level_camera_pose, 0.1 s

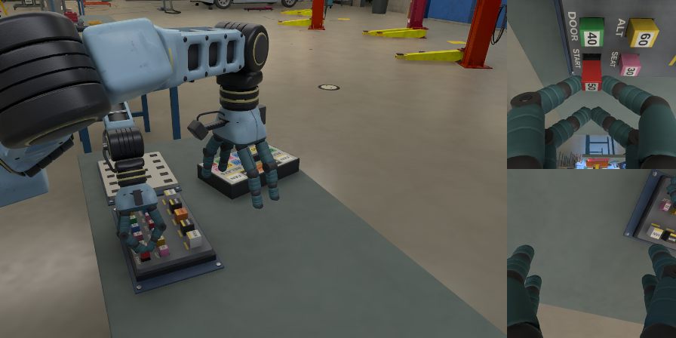R -19 325 589, 0 100 0, -68 0 73, 112, tips 19 -66 131, 19 66 131, -19 66 131, -19 -66 131. L -220 536 678, 20 89 -41, 90 0 43, 14, tips 19 15 130, 19 -15 131, -19 -7 128, -19 6 128. Base. Camera 599, 1 46 89, 100 -2 0
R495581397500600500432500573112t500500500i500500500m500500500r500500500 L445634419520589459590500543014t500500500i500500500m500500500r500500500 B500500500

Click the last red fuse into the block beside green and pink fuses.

L445634419520589459590500543000t500492497i500513495m500504498r500496499
